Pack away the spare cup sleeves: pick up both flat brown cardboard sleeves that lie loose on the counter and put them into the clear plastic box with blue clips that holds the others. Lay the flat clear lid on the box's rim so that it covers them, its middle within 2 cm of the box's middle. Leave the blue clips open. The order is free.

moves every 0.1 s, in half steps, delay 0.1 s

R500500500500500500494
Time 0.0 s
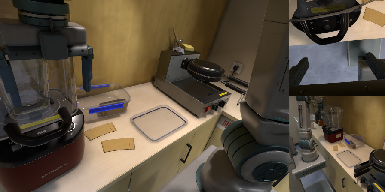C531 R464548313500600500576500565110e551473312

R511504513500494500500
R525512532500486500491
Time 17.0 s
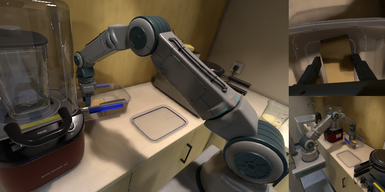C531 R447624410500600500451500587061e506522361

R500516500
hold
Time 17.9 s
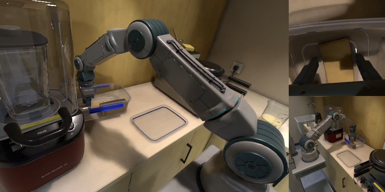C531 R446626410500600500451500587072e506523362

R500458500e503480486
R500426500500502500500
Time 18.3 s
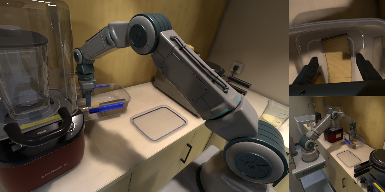C531 R446613409500600500452500588072e508517359

R514398497488532505500
R539420494483542507493
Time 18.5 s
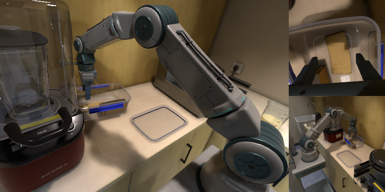C531 R448602409498600496462503592072e512512358

R571454492481544508500
R597484493481544508488
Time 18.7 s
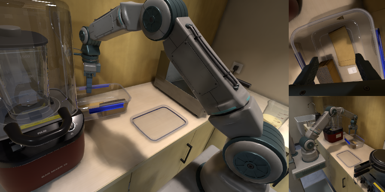C531 R454597408494599490477508597065e518505358

R605496492481544508500
R605502492481542506493
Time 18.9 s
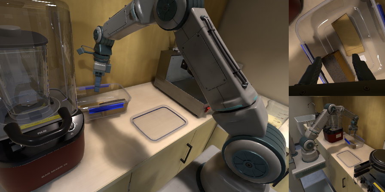C531 R465596407489598485492514599058e525499358

R607502492483540507500
R607502492483540507493
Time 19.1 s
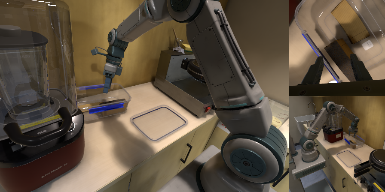C531 R479596406482596480510522597044e532494358

R607502492483542507500
R607504494481542506500
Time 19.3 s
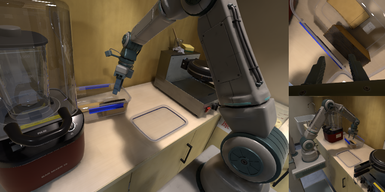C531 R487597406478595478521526594044e539490358

R607504494481540506500
R607504494483540507500e551478495
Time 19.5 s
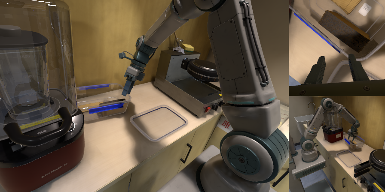C531 R499597405472593476534533588044e546487358

R605504494483540507500
R605504494483542507497
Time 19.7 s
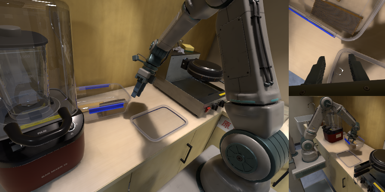C531 R510597404466591475546539580044e551485357

R607504496483542507500
R607506496483540507500
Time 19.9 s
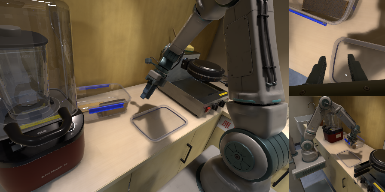C531 R521598404460588476556545570041e557483357

R605506496483540507500
R599516497481542508500
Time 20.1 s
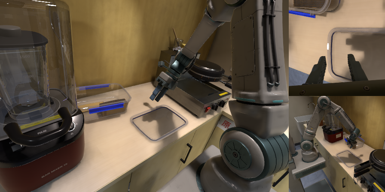C531 R532598403454586477564550558041e562482358

R589532496481546508500
R564556498481544506500
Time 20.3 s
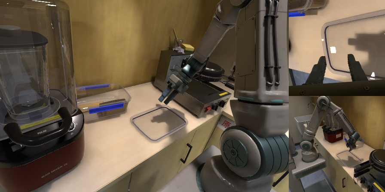C531 R543603403446582480573557539041e566484361

R530576501483540507500
R508582503488532505500
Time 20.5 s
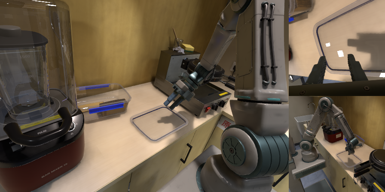C531 R545609403443580482575560528041e568487367

R500568502494518501500
R500548500498506500500
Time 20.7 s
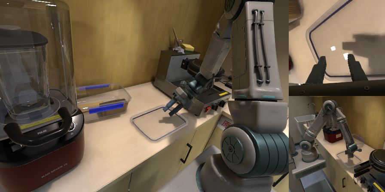C531 R545617403441579484576561520041e569492373

R500532500500502500500
R500520502
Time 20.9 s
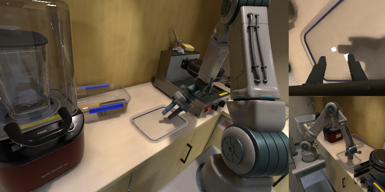C531 R545620403440579485576562519041e569494376

R500508500
hold
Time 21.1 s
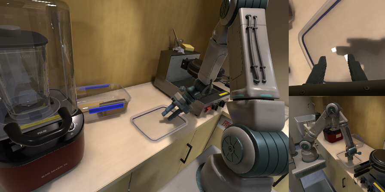C531 R545621403440579485576562520040e569495376

R498504500500500500503
R498504500500500500503
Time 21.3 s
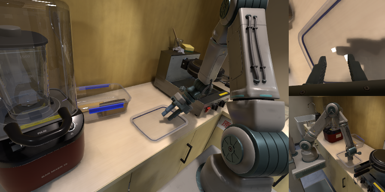C531 R545621403440579485576562519042e569494376

R500506500
hold
hold
